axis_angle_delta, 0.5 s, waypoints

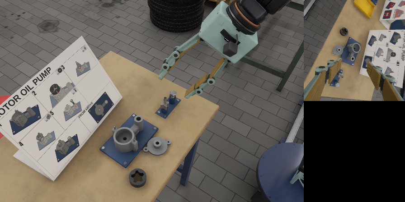R 499 -587 295, 34 -42 -84, 23 -83 51, 85. Camera 978 -331 862, -51 -37 -77, -60 80 0

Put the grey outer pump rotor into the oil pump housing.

position: 9.0 1.4 -8.2; rotation: 0.38 -0.76 -0.52 33.2
